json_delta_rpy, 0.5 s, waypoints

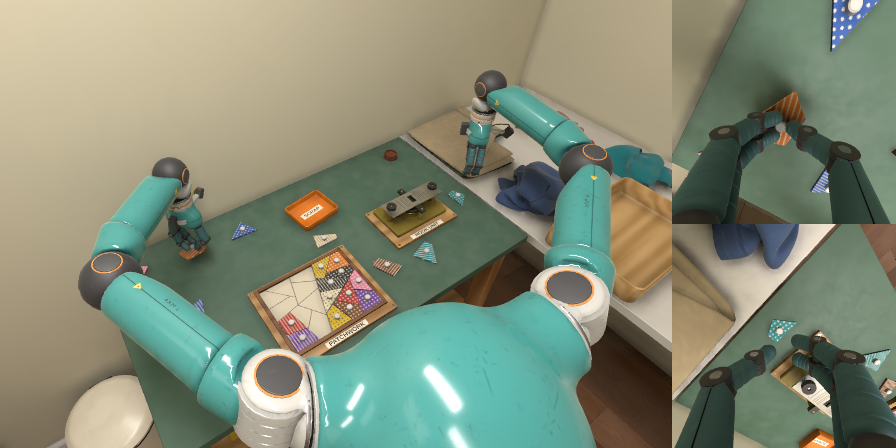R 615 -402 122, -5 2 -100, -91 42 5, 16, tips 0 -17 145, 12 16 146, -12 16 147. L 627 355 56, 3 4 -100, -63 -78 -5, 4, tips 0 11 145, 12 -10 146, -12 -12 147. Base. Camera -152 219 882, 65 -20 -73, -30 -95 -1

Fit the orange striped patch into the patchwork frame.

{"right": {"position": {"x": 3.3, "y": 2.8, "z": -11.3}, "rotation": {"roll": 0.0, "pitch": 0.0, "yaw": 15.6}, "thumb": {"thumb_x": 0.0, "thumb_y": -0.5, "thumb_z": 0.4}, "index": {"index_x": 0.0, "index_y": 0.7, "index_z": 0.7}, "middle": {"middle_x": 0.0, "middle_y": 0.3, "middle_z": 0.3}}, "left": {"position": {"x": -80.5, "y": -69.9, "z": 13.3}, "rotation": {"roll": 0.0, "pitch": 0.0, "yaw": 18.8}, "grip": 0.00, "thumb": {"thumb_x": 0.0, "thumb_y": -3.5, "thumb_z": -1.6}, "index": {"index_x": 0.0, "index_y": 2.1, "index_z": -0.7}, "middle": {"middle_x": 0.0, "middle_y": 2.8, "middle_z": -0.7}}, "base": {"forward": 0.0, "left": -0.2, "turn_left": 0.0}}
